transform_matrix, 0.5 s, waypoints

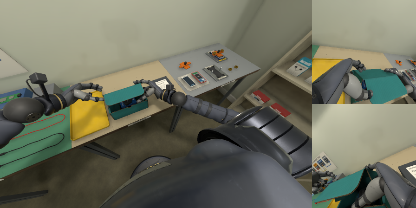R 485 -116 143, 31 91 -27, 95 -27 15, 96, tips 15 -12 123, 24 105 124, 7 106 125, -9 41 66, -21 39 60. L 500 52 202, -11 -82 -57, -99 4 14, 63, tips 15 -9 125, 24 -85 126, 6 -88 126, -10 -40 66, -22 -39 60. Base. Camera 113 -34 569, 49 -26 -83, -47 -88 0
right matrix: -0.068 0.950 0.306 0.485 0.303 -0.273 0.913 -0.116 0.950 0.155 -0.270 0.143; gripper: 0.096; thumb: 0.015 -0.012 0.123; index: 0.024 0.105 0.124; middle: 0.007 0.106 0.125; ring: -0.009 0.041 0.066; little: -0.021 0.039 0.060
left matrix: 0.091 -0.990 -0.112 0.500 -0.576 0.039 -0.816 0.052 0.812 0.138 -0.567 0.202; gripper: 0.063; thumb: 0.015 -0.009 0.125; index: 0.024 -0.085 0.126; middle: 0.006 -0.088 0.126; ring: -0.010 -0.040 0.066; little: -0.022 -0.039 0.060
base: 0.000 0.000 0.000

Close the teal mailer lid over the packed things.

right matrix: -0.057 0.952 0.301 0.486 0.301 -0.271 0.914 -0.115 0.952 0.142 -0.271 0.142; middle: 0.006 0.105 0.125; ring: -0.010 0.041 0.066; little: -0.021 0.039 0.061
left matrix: 0.101 -0.986 -0.135 0.484 -0.597 0.048 -0.801 0.018 0.796 0.162 -0.583 0.193; thumb: 0.015 -0.007 0.125; index: 0.024 -0.086 0.126; middle: 0.006 -0.086 0.126; little: -0.021 -0.040 0.059
